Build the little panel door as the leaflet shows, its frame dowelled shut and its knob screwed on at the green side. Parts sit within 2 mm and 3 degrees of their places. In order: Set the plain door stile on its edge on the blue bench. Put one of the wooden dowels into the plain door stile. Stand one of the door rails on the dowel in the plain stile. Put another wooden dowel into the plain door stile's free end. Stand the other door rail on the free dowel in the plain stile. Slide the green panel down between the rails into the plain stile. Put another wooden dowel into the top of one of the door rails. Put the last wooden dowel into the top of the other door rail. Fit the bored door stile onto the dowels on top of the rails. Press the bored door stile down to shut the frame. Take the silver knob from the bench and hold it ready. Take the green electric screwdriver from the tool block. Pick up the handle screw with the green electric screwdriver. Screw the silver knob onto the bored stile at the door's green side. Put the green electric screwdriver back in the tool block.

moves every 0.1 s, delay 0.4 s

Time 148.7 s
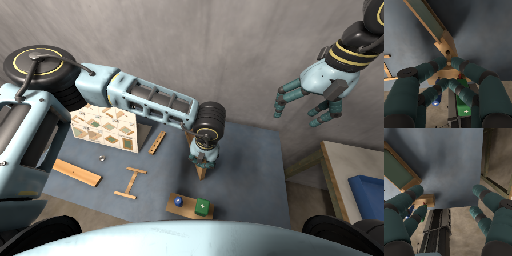C555 R567567309500600500595500468068t519458631i519542631m481542631r481458631e622539263 L510615295499600500594501465003t519510631i519492631m481495630r481506630e437540302 E500555

hold
hold
hold
L498499499
hold
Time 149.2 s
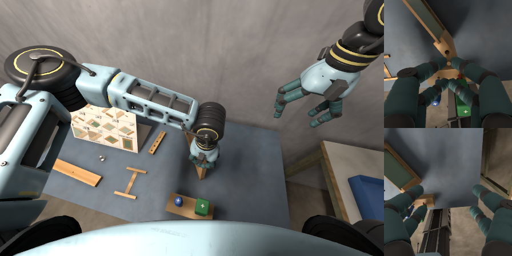C555 R567567309500600500595500468068t519458631i519542631m481542631r481458631e622539263 L510615295500600500594500465003t519510631i519492631m481495630r481506630e436540302 E500555

hold
L498500499
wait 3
L498505499499500499500
L498510500498500499500
L498513500
L498512500
L498510500
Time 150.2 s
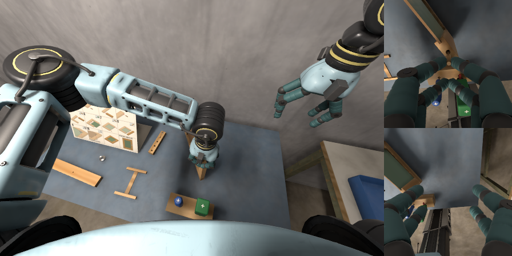C555 R567567309500600500595500468068t519458631i519542631m481542631r481458631e622539263 L510615295500600500594500465003t519510631i519492631m481495630r481506630e436540302 E500555

L499509499
hold
hold
hold
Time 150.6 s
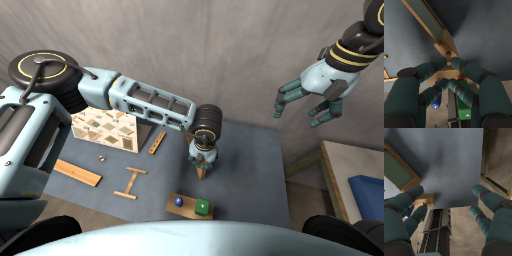C555 R567567309500600500595500468068t519458631i519542631m481542631r481458631e622539263 L509619295500600498594499465003t519510631i519492631m481495630r481506630e436543302 E500555

hold
Lt500495498i500507497m500507497r500494497
L499500499t500499500i500499500m500501500r500501500
Lt500502500i500498500m500498500r500502500
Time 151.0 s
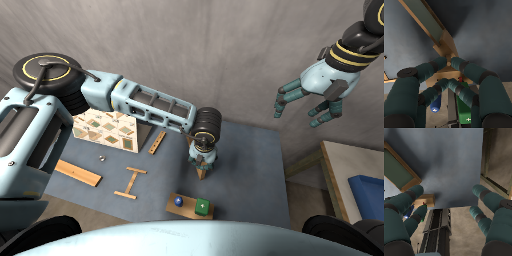C555 R567567309500600500595500468068t519458631i519542631m481542631r481458631e622539264 L509621295501600499594499465002t519510631i519492631m481495630r481506630e436544302 E500555

L498497499t500504500i500496500m500496500r500504500
L498486500t500511500i500490500m500486500r500510500
L496473502t500511500i500490500r500510500
L485461512t500506500m500489500r500509500
L471455524t500501500r500505501
L457456537i500499500m500497500
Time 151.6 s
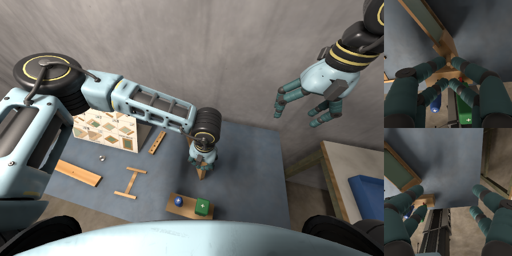C555 R567567309500600500595500468068t519458631i519542631m481542631r481458631e622539263 L509621295501600498594499465007t519512631i519489631m481493631r481509630e436544302 E500555

L448461546
L441471551
L438482554
L437492556501500501500
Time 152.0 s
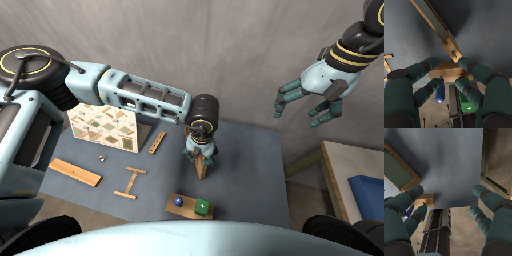C555 R567567309500600500595500468068t519458631i519542631m481542631r481458631e622539263 L506611298501600499594499465026t519521631i519480631m481481631r481519631e430539301 E500555

L436501556e466504484
L438515554
L442531550
L451550542
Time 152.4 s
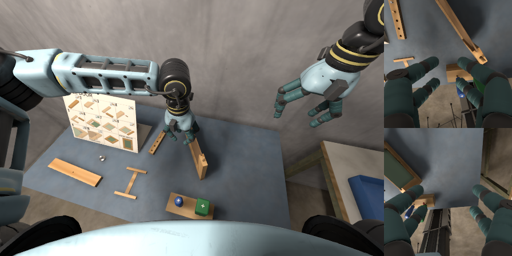C555 R567567309500600500595500468068t519458631i519542631m481542631r481458631e623539263 L489601313501600498594498465025t519521631i519479631m481480631r481520631e415536296 E500555

L460564534
L469574527
L474580521502500501500
L477582518
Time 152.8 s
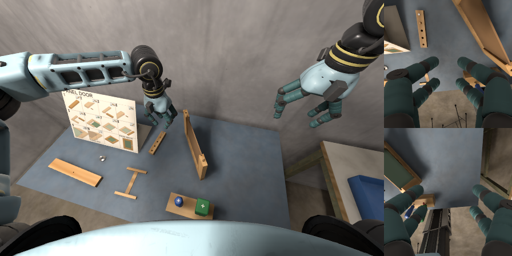C555 R567568309500600500595500468068t519458631i519542631m481542631r481458631e623540263 L471604330501600498594498465025t519521631i519480631m481480631r481520631e405540291 E500555

L479583517
L480583516
L481581515
L485572511
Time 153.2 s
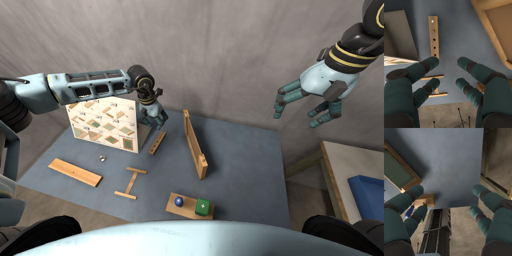C555 R567568309500600500595500468068t519458631i519542631m481542631r481458631e623540263 L460625340501600498594499465025t519521631i519480631m481480631r481520631e404549291 E500555

L490559506
L495539502
L498522500
hold
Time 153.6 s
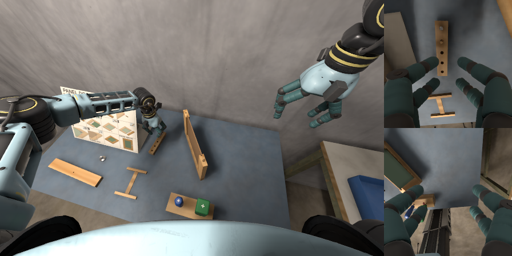C555 R567568309500600500595500468068t519458631i519542631m481542631r481458631e623540263 L453650346500600498594499465025t519521631i519480631m481480631r481520631e409562293 E500555

hold
hold
hold
hold
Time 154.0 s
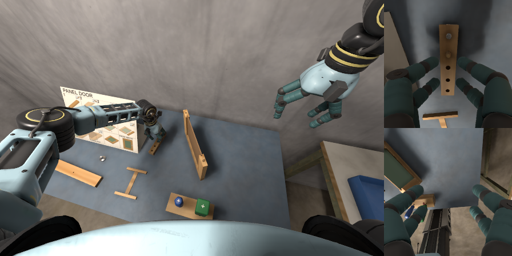C555 R567568308500600500595500468068t519458631i519542631m481542631r481458631e623540263 L451665347500600499594499465025t519521631i519480631m481480631r481520631e414570293 E500555

hold
hold
L500499499
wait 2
L500503499t500496500i500505500m500505500r500494500
L500508499
L500512499t500495500i500505500r500494500
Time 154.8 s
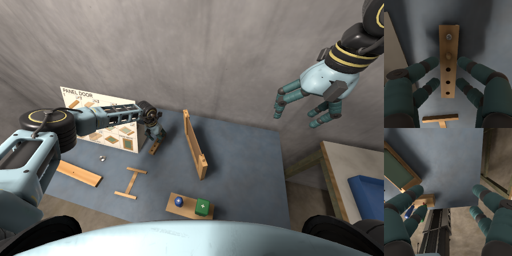C555 R567568309500600500595500468068t519458631i519542631m481542631r481458631e623540263 L451666348500600500594500465025t519521631i519480631m481480631r481520631e414570293 E500555

L500513499t500495500i500505500m500505500r500494500
L500510498t500496500i500505500m500505500r500494500
Lt500495500i500505500r500494500
Lt500495500i500505500m500505500r500494500
L499500499t500495500i500505500m500505500r500494500
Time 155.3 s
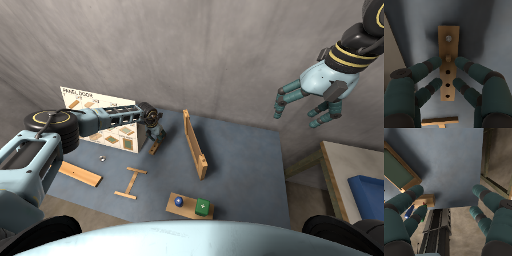C555 R567568309500600500595500468068t519458631i519542631m481542631r481458631e623540263 L451668348500600500594500465016t519516631i519484631m481484631r481515631e415572293 E500555

Lt500499500i500501500
Lt500501500m500505500
Lt500499499i500502499m500503500r500498499
Lt500495498i500508497m500505498r500493497
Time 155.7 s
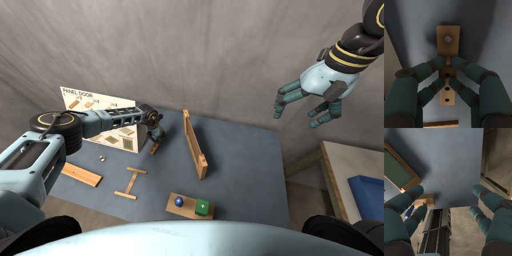C555 R567568309500600500595500468068t519458631i519542631m481542631r481458631e623540263 L451670348500600500594500465006t519511631i519489631m481489631r481508632e416573293 E500555

Lt500491497i500513495m500510495r500488494
Lt500489496i500516493m500514493r500484492
L500497499m500513493
L501484499e496488502
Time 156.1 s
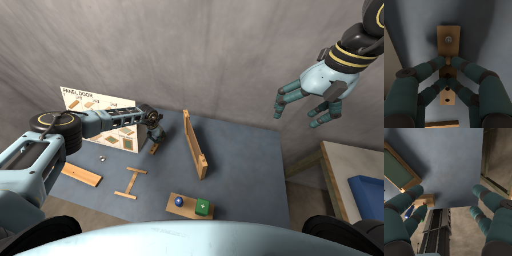C555 R567568309500600500595500468068t519458631i519542631m481542631r481458631e623540263 L451670348500600500594500465006t519511631i519489632m481492632r481506632e416573293 E500555

L503467500i500516493
L512449501500502500500
L521437503500503500500
L530430504500505500500
L536427506500506500500
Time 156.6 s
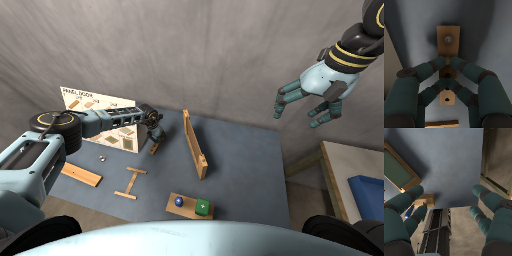C555 R567568309500600500595500468068t519458631i519542631m481542631r481458631e623540263 L451669348500600500594500465002t519509631i519490631m481493631r481504631e416573293 E500555

L539425506500506500500
L540425507500506500500
L540425506499506500500
L541427506499506500500
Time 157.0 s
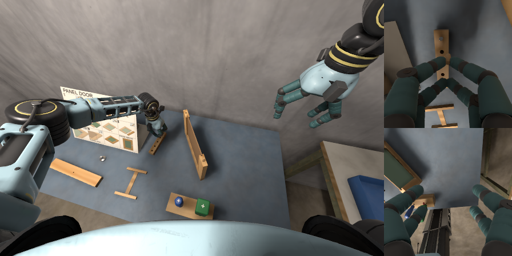C555 R567568309500600500595500468068t519458631i519542631m481542631r481458631e623540263 L456652349500600500593500462002t519509631i519490631m481493631r481504631e413563295 E500555

L548437507499506500500
L555452509500506500500
L551479508500505500500
L540502506500504500500
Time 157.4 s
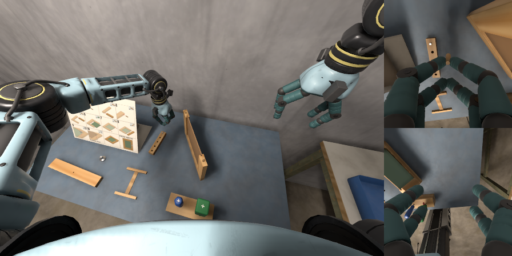C555 R567568309500600500595500468068t519458631i519542631m481542631r481458631e623540263 L468629352500600501590500457002t519509631i519490631m481493631r481504631e417553298 E500555

L523511503
L510509501
hold
hold
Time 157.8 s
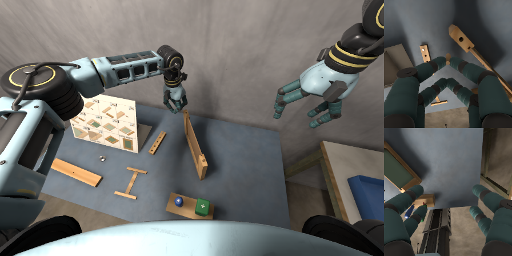C555 R567568309500600500595500468068t519458631i519542631m481542631r481458631e623540263 L484613355500600500587500451002t519509631i519490631m481493631r481504631e430547301 E500555

L499500499
hold
hold
hold
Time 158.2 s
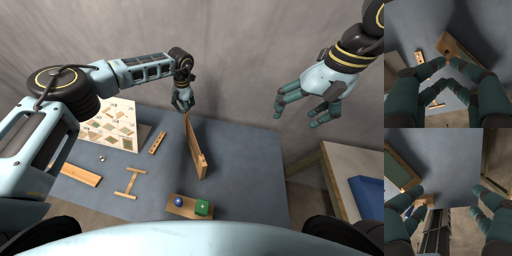C555 R567568308500600500595500468068t519458631i519542631m481542631r481458631e622540263 L490615356500600500586500449002t519509631i519490631m481493631r481504631e436549302 E500555

hold
hold
L498499498
L497499498
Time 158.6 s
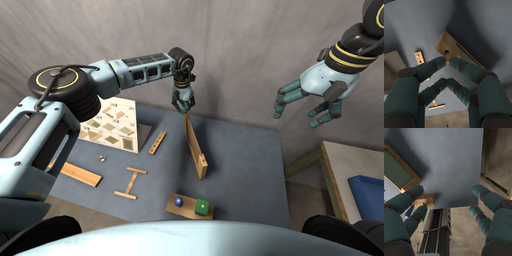C555 R567568308500600500595500468068t519458631i519542631m481542631r481458631e622540263 L490616356500600500586500449002t519509631i519490631m481493631r481504631e436549302 E500555

hold
hold
hold
hold
L499505499500500501500
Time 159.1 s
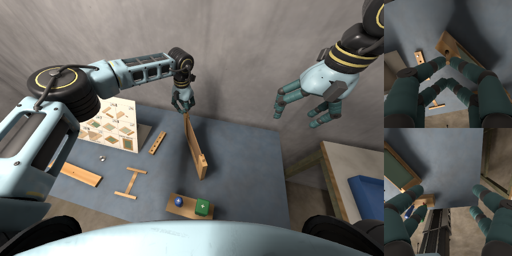C555 R567568308500600500595500468068t519458631i519542631m481542631r481458631e623540263 L490616356500600500586500449002t519509631i519490631m481493631r481504631e436549302 E500555

L498510499500500502500
L498513499
L499512499
L499510498500500501500
L499509498
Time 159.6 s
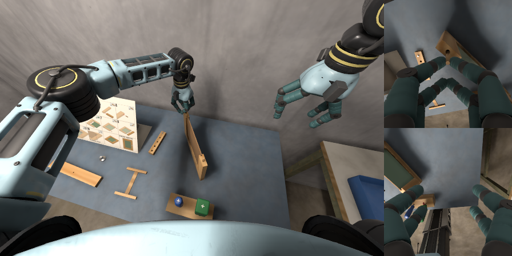C555 R567568308500600500595500468068t519458631i519542631m481542631r481458631e623540263 L490616356499600500586500449002t519509631i519490631m481493631r481504631e436549302 E500555

hold
hold
hold
hold
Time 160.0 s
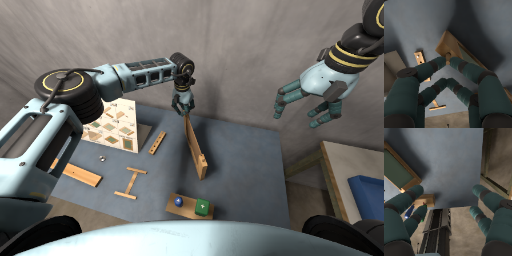C555 R567568308500600500595500468068t519458631i519542631m481542631r481458631e622540263 L489620356498600500586502449002t519509631i519490631m481493631r481504631e437551302 E500555

Lt500493497i500512494m500510495r500489494
L499500499t500498499i500504498m500503498r500496498
L499499499t500501500i500499500m500499500r500501500
L499497499t500503500i500497500m500497500r500503500
L498486499t500505500i500495500m500495500r500505500
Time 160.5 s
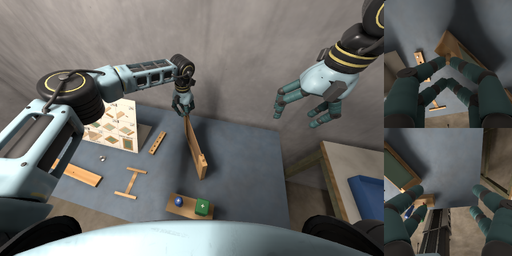C555 R567568309500600500595500468068t519458631i519542631m481542631r481458631e622540263 L489621356497600500586502449002t519509631i519490631m481493631r481504631e437552303 E500555

L495477497t500517500i500483500m500484500r500520500
L479481489t500527500i500474500m500473500r500530500e475484497
L461494479t500529500i500471500m500469500r500534500
L443509472
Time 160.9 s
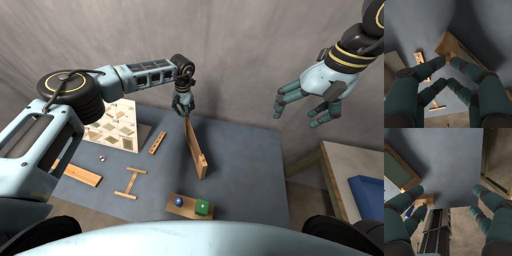C555 R567568309500600500595500468068t519458631i519542631m481542631r481458631e622540263 L490621356497600500586502449006t519511631i519489631m481491631r481506631e438552302 E500555

L433519467
L429525465500498500500t500503500i500495499
L428527464500495500500
L428527463500489500500
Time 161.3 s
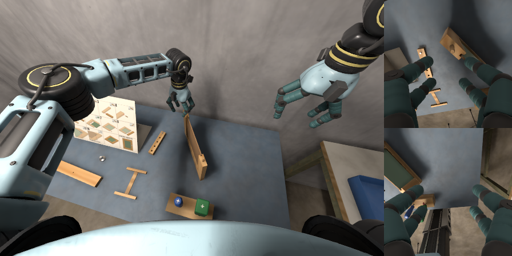C555 R567568308500600500595500468068t519458631i519542631m481542631r481458631e622540263 L485616354497600500586502449052t519535631i519467632m481469631r481531632e431548302 E500555

L428527463499483500500
L428528463499475500500
L428528463499469500500
L429528464500464499500
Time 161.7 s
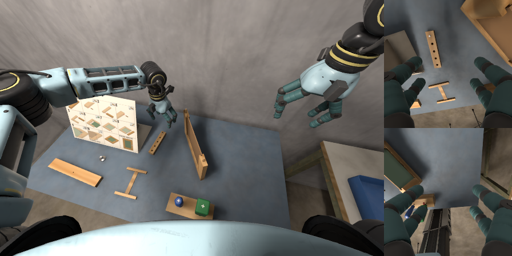C555 R567568309500600500595500468068t519458631i519542631m481542631r481458631e623540263 L465622344498600501587503451073t519545631i519456631m481456631r481544631e410548294 E500555

L429528464500460499500e461505450
L429528464500459500500e466506448
L429527464500458500500e471506448
L430527464500458500500e476507449
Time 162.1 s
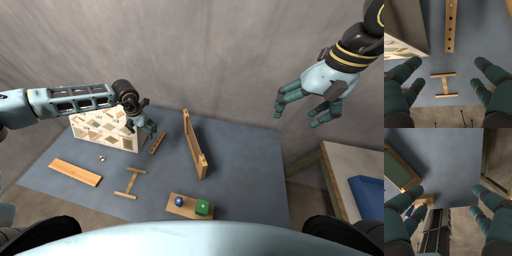C555 R567568309500600500595500468068t519458631i519542631m481542631r481458631e623540263 L443631333498600500596502471073t519545631i519455631m481456631r481544631e392550281 E500555

L430527464501458500500
L430527464500458500500
L429527464500457500500
L429527464500457500500
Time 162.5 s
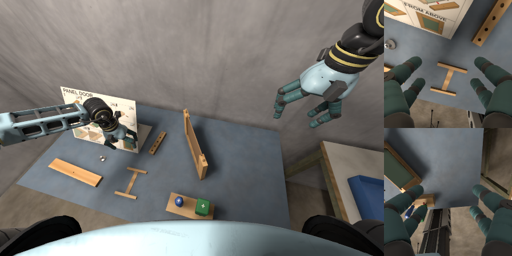C555 R567568309500600500595500468068t519458631i519542631m481542631r481458631e623540263 L421640322499600500599501515073t519545631i519455631m481456631r481544631e381553265 E500555

L429527465500458501500
L430528465500458501500
L434529467500461501500
L448532474501469501500
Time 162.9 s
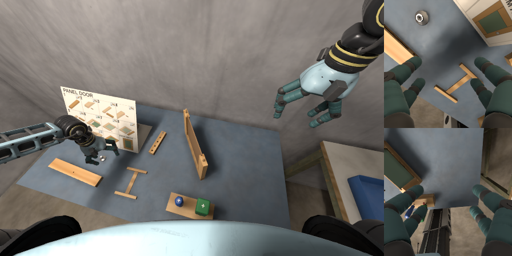C555 R567568309500600500595500468068t519458631i519542631m481542631r481458631e623540263 L399648311500600500582500557073t519545631i519455631m481456631r481544631e376554249 E500555

L465533482501480501500
L482526490501489501500
hold
hold
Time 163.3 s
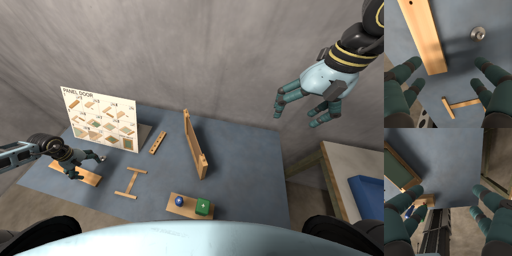C555 R567568309500600500595500468068t519458631i519542631m481542631r481458631e623540264 L377658300500600500548500588073t519545631i519455631m481456631r481544631e374555240 E500555

hold
hold
hold
hold
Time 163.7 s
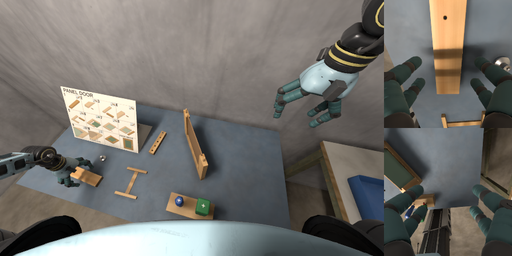C555 R567568309500600500595500468068t519458631i519542631m481542631r481458631e623540263 L368666295500600500532500595073t519545631i519455631m481456631r481544631e375556242 E500555

hold
hold
hold
L503499500
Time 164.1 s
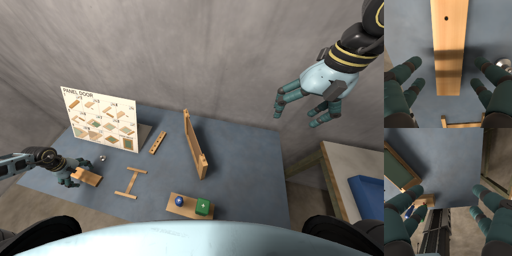C555 R567568309500600500595500468068t519458631i519542631m481542631r481458631e623540264 L368667295500600501531500595073t519545631i519455631m481456631r481544631e375556242 E500555

hold
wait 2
L501500499
hold
hold
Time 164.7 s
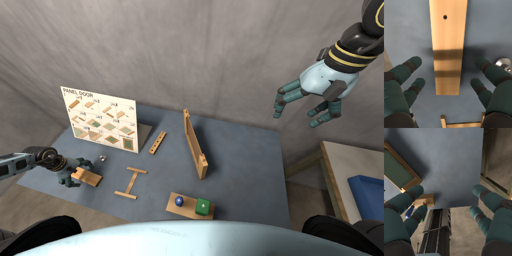C555 R567568309500600500595500468068t519458631i519542631m481542631r481458631e623540264 L369667295500600501531500595073t519545631i519455631m481456631r481544631e375556242 E500555

L500508499t500495500i500505500m500505500r500496500
L500517499
L500525499i500505500m500505500r500496500
L500526499t500495500i500505500m500505500r500496500
L500519499500500500500t500495500i500505500m500505500r500495500
Lt500495500i500505500m500505500
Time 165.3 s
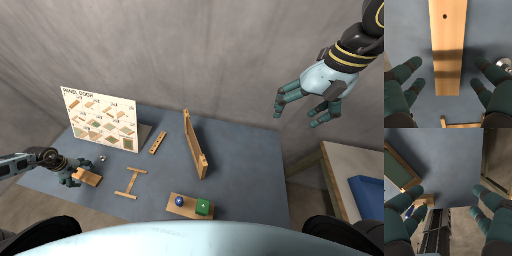C555 R567568309500600500595500468068t519458631i519542631m481542631r481458631e623540264 L369668295500600500532500595070t519543631i519457631m481457631r481543631e375557243 E500555

Lt500495500i500505500m500505500r500495500
Lt500495500i500505500m500505500r500495500
Lt500495500i500505500m500505500r500495500
Lt500495500i500505500m500505500r500495500
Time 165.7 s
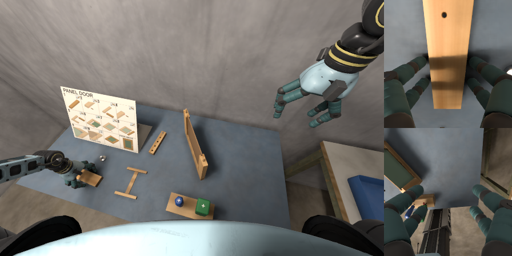C555 R567568309500600500595500468068t519458631i519542631m481542631r481458631e623540263 L369676295500600500532500595058t519537631i519463631m481463631r481538631e376560248 E500555

Lt500500499i500505500m500505500r500495500
Li500500501m500499500r500495500
Lt500493498i500509498m500509498r500491498
Lt500481495i500526492m500526492r500474492
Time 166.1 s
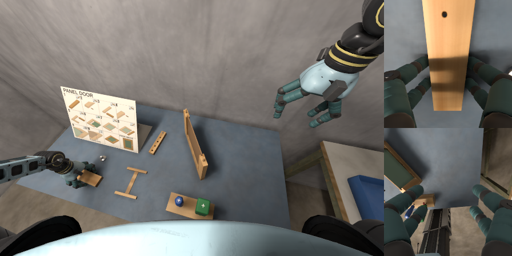C555 R567568309500600500595500468068t519458631i519542631m481542631r481458631e623540263 L369676295500600500531500595048t519532631i519468631m481468631r481533631e376560249 E500555

Lt500471491i500542482m500542482r500459482
Lt500470489i500544479m500544479r500456479
R499500499500500501500t500506500i500495500m500495500r500505500 L501497500r500457479
R488499503501498505500 L504484501500498499500
R474498508502495511500t500506500m500495500r500505500 L510469503499496499500r500458479
